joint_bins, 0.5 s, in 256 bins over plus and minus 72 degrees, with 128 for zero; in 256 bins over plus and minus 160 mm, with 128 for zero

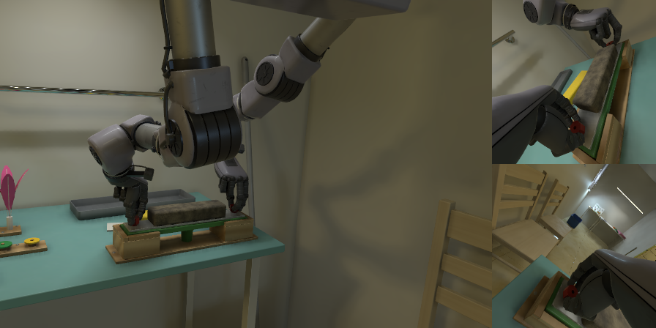R joints 36 -14 30 -1 -106 -169, 415 -142 92, -7 5 -100, -100 0 7, 18, tips 15 30 124, 22 63 126, 5 62 126, -12 43 56, -28 40 51. L joints -8 -10 95 19 -56 -51, 415 139 91, 9 0 -100, -77 63 -7, 18, tips 15 -30 124, 22 -63 125, 5 -62 125, -12 -43 56, -28 -40 51. Torso joints 631. Base. Camera -504 426 431, 82 -53 -20, -53 -84 7

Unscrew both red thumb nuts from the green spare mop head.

119 133 154 149 119 155 66 127 119 130 128 135 129 128 134 129 128 127 128 128 128 128 135 136 128 148 105 102 64 127 138 129 128 121 129 128 121 129 128 128 128 128 128 128 128 128 128 128
